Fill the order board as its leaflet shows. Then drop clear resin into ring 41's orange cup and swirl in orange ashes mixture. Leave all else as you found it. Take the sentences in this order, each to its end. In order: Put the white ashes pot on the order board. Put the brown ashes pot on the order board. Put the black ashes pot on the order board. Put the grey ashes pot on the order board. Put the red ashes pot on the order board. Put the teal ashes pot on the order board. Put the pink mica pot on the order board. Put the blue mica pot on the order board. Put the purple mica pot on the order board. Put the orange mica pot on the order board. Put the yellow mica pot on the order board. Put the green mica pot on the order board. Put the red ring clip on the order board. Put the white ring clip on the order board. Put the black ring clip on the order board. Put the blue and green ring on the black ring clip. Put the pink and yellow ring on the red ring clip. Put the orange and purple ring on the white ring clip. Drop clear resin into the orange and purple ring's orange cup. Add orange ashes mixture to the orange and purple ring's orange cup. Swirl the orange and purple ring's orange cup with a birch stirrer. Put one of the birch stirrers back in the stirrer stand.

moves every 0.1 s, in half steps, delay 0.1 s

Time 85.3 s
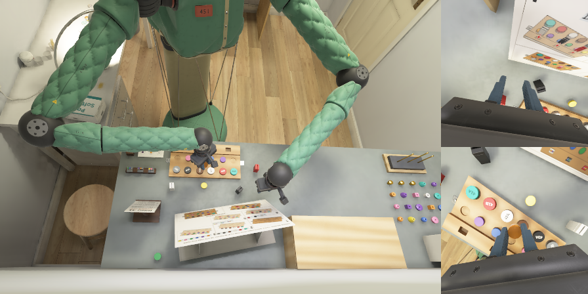C564 R522764348512599487427500431027e393676339 L579760319500600500402500481036e654680418

R598508534500522500500e609548469
R597514538498522499500e609552476
R593518537498520499500e605554486
R577524536500516500500e591548493
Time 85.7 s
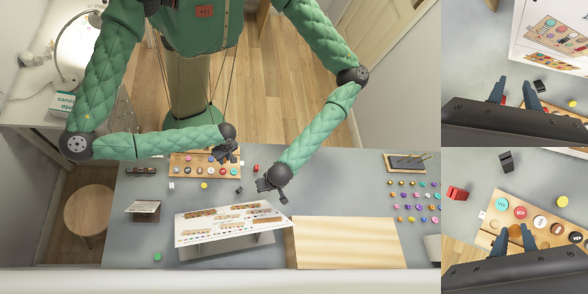C564 R543768356509598486417500444027e416688334 L579760319500600500402500481036e654680418

R557532530500514500500e569542500
R534532520e544534505
R516530513498504499500e524524507
R502520504
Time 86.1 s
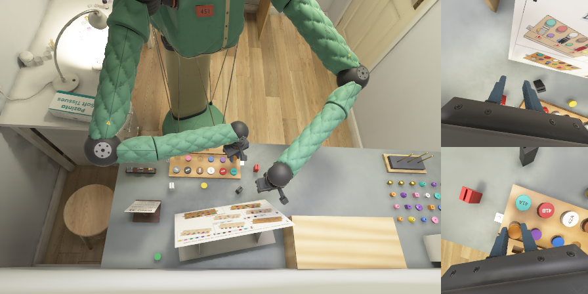C564 R549775360509598485414499449027e426695335 L579760319500600500402500481036e654679418

R501510503
hold
R501500503
R499498502500502500500
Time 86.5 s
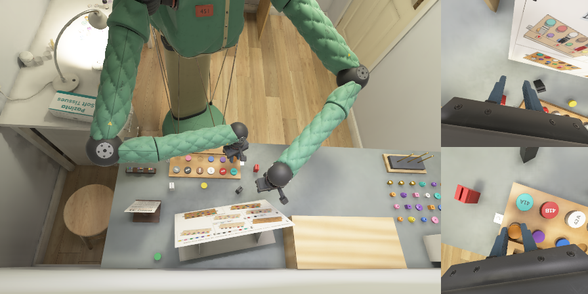C564 R549776360509598484414500449027e426696336 L579760319500600500402500481036e654679418

hold
hold
R501498503
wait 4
R501500503
R501504503
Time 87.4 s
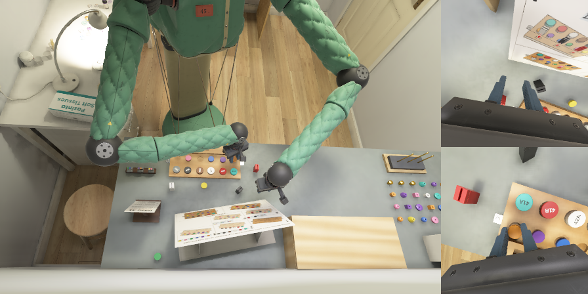C564 R549777360509598485414500450027e426696336 L579760319500600500402500481036e654679418

R499510502
R499514502
R499510502
R501502503
